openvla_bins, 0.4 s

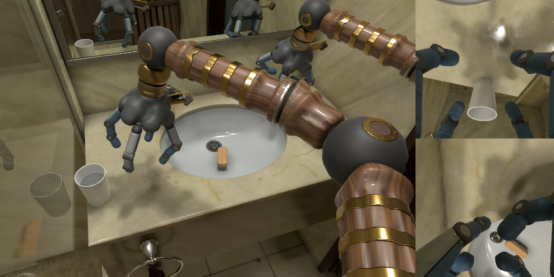R 252 -197 1022, -12 47 87, -38 79 -48, 15, tips 0 0 179, 34 0 132, 0 34 132, -34 0 132. L -175 30 753, -27 75 60, 94 33 1, 105, tips 0 63 179, 62 0 179, 0 -62 179, -63 0 179. Camera 1472, 2 -72 -70

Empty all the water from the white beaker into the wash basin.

128 128 128 128 128 128 20 128 128 128 128 128 128 128 128 128 128 128 128 77 133 82 111 148 166 138 128 128 128 128 128 128 128 128 128 128 128 128
